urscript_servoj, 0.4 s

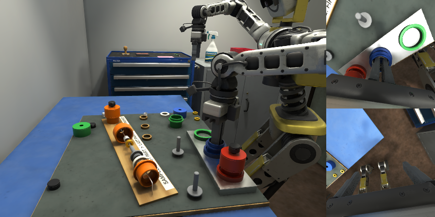R joints 137 38 -123 110 -57 79 -122, 390 -159 1044, 0 0 -100, 0 -100 0, 110. L joints 74 112 -86 135 86 -78 1, 225 411 886, 1 1 -100, -38 -92 -1, 7. Torso joints 373. Base. Camera 218 941 1170, 27 -89 -35, -95 -30 3
servoj([2.3831, 0.6557, -2.1438, 1.9177, -0.9869, 1.3724, -2.1240]) # right
rq_move(0) # right
servoj([1.2970, 1.9606, -1.5067, 2.3576, 1.5056, -1.3620, 0.0164]) # left
rq_move(239) # left
set_torso([0.373])
set_base([0.000, 0.000, 0.0000])

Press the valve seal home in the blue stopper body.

servoj([2.3921, 0.6589, -2.1386, 1.9135, -0.9787, 1.3842, -2.1281]) # right
servoj([1.3216, 1.9744, -1.4710, 2.3703, 1.5463, -1.4087, 0.0108]) # left
rq_move(235) # left
set_torso([0.369])
set_base([0.000, 0.000, 0.0001])
